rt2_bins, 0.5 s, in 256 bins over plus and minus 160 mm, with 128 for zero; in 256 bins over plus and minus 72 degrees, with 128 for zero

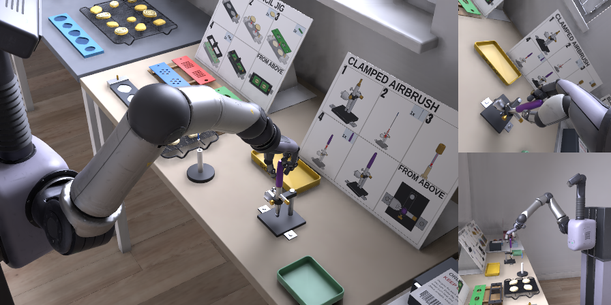R 514 -218 156, -1 0 -100, 99 -12 -1, 17, tips 12 25 104, 20 54 105, 5 54 105, -8 34 53. Base. Camera -240 -892 972, 53 59 -61, 74 -68 -1

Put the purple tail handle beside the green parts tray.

0 129 128 129 128 128 23 202 128 128 128 128 128 128 128 128 128 128 128 129 128 128 128
